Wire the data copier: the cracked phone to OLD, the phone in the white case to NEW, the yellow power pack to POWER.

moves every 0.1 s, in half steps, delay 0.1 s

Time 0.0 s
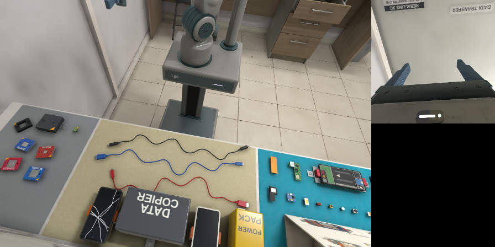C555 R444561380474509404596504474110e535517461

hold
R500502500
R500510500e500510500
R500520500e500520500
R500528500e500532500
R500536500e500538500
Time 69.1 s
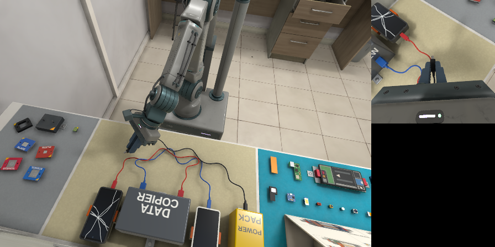C555 R465661330451579463440500580011e521580428

R558500455500462500500
R558500455500462500500
R558502455500462500500
R555502455499462498500
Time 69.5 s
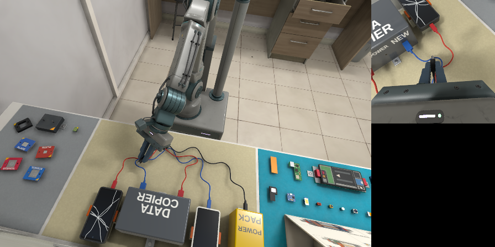C555 R476661321462579452421499561011e520580427

R552504454499462498500
R552506454500462500500
R548508454500462500500
R541510453500462500500
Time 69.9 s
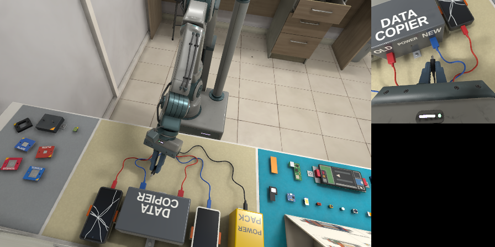C555 R487662311477579444407500538011e517580423

R527512458500468500500
R515510465500476500500
R507506480
hold
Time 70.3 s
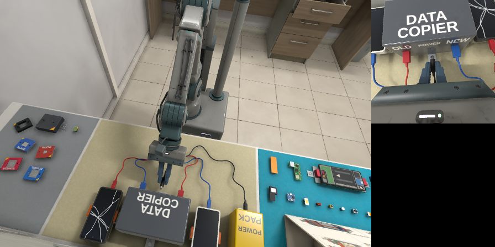C555 R492665303489580440402500518011e514581417

hold
hold
R497500495
R495500491500498500500
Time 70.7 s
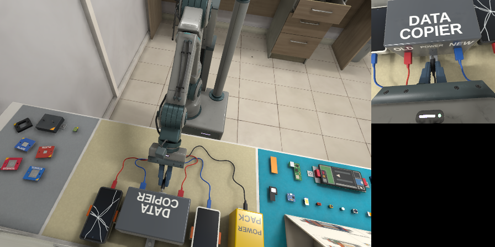C555 R492665303489579440402500518011e514581417

R495500487
R498500488
R500500487
R498500488
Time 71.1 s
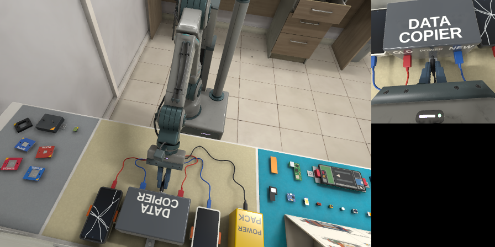C555 R492665300489580440401500517011e513581414

R497498486498500501500
R497498486
R496498480496500500500
R496498475491500500500
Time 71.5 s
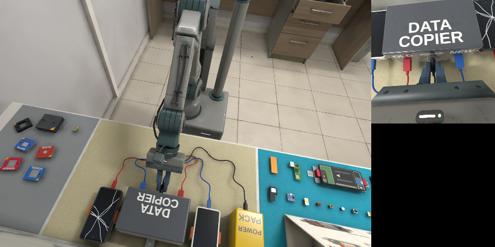C555 R491665298489580441402499517011e512581412

R496498471489500501500
R495496469489500501500
R494496467
hold
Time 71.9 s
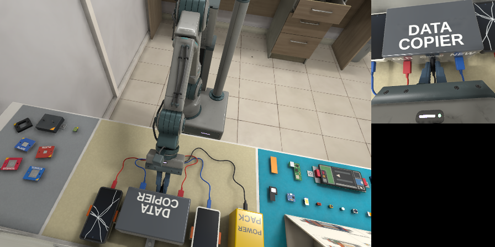C555 R491665297489579439401500517011e512581411

hold
R498498488494500501500
R501498502498500501500
R501498506500500500500
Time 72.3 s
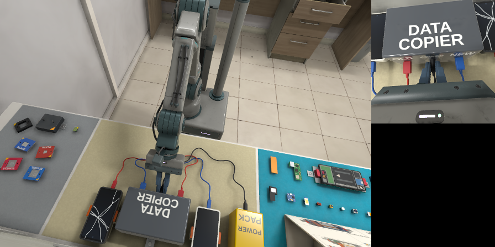C555 R491665297489579440402500517011e512581412

hold
hold
R500500500 B500500500
hold
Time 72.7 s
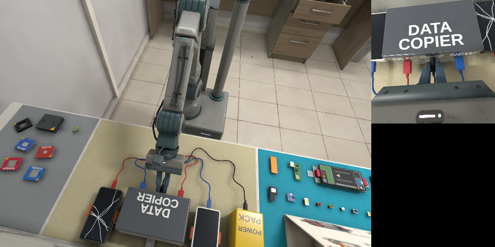C555 R491665297489579440402500517011e512581412

hold
hold
R500500500500500500522
hold
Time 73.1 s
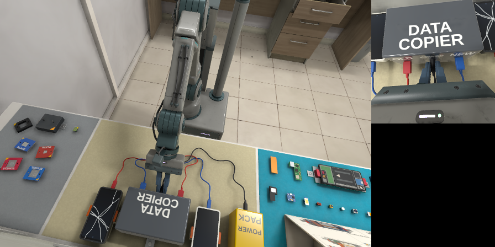C555 R491665297489579440402500517012e512581412

hold
hold
R501498502
R501484511
R503464523
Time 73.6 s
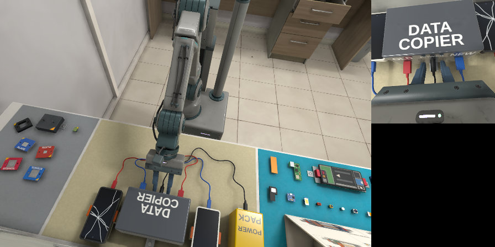C555 R491665297490579440402500517033e513581413

R507440542
R511422562
R514414577
R515418583
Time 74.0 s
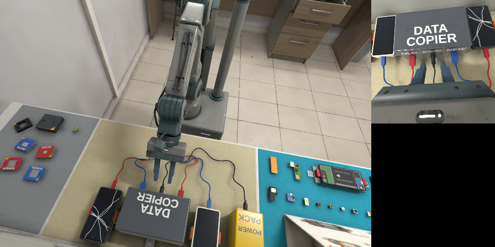C555 R493652307489579440402500517033e518580428

R514434572
R510452556
R505474531
hold
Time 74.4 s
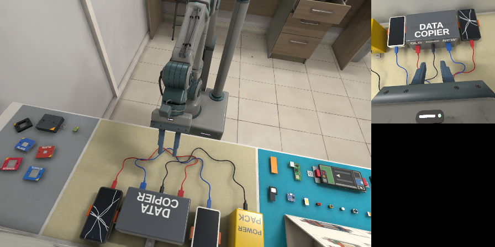C555 R495639321489579440402500517033e523582442

hold
R500500500
hold
hold
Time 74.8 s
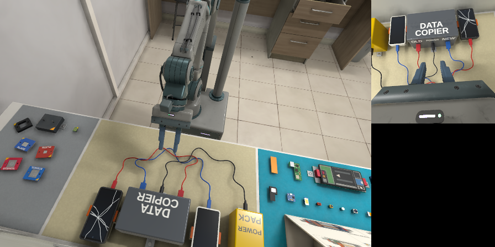C555 R495639321490579440402500517033e523582442

hold
hold
hold
hold
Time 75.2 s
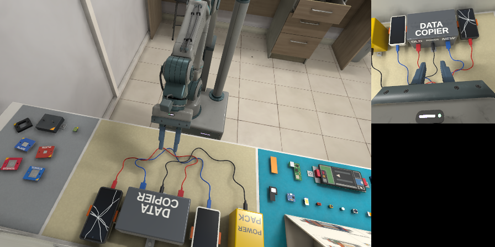C555 R495638321489579440402500517033e523582442

hold
hold
hold
hold
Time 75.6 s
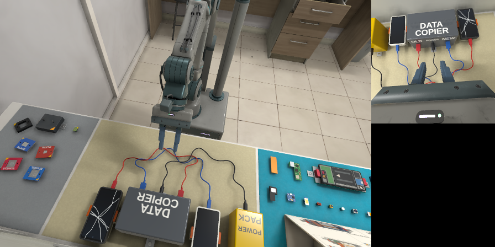C555 R495638321489579440402500517033e523582442

done
